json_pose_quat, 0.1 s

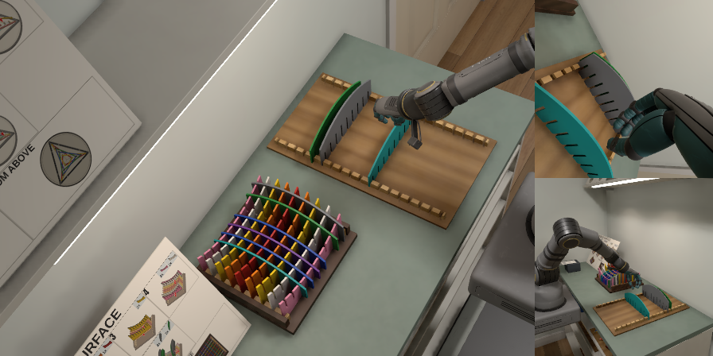R 484 -69 138, 6 -30 -95, 100 4 5, 13, tips 12 26 104, 18 51 105, 4 52 105. Base. Camera 9 821 1453, 40 -39 -83, -82 -55 -14
{"arm": {"position": [0.484, -0.069, 0.138], "rotation": [0.125, 0.688, 0.709, -0.088], "gripper": 0.013, "thumb": [0.012, 0.026, 0.104], "index": [0.018, 0.051, 0.105], "middle": [0.004, 0.052, 0.105]}, "base": [0.000, 0.000, 0.000]}

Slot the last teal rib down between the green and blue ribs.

{"arm": {"position": [0.483, -0.071, 0.118], "rotation": [0.124, 0.691, 0.706, -0.089], "gripper": 0.012}}
